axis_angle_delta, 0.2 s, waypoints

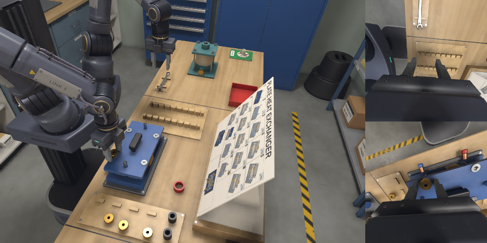R 339 -267 103, 0 -1 -100, 21 98 -1, 42. L 371 155 202, 0 0 -100, 100 0 0, 50. Base. Camera 668 -753 756, -15 72 -67, 97 24 4

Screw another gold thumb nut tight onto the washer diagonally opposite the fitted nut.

right position: 0.0 0.0 1.2; rotation: 0.05 0.12 -0.99 0.5
left position: 0.0 0.0 0.0
base: 0.0 0.0 0.0
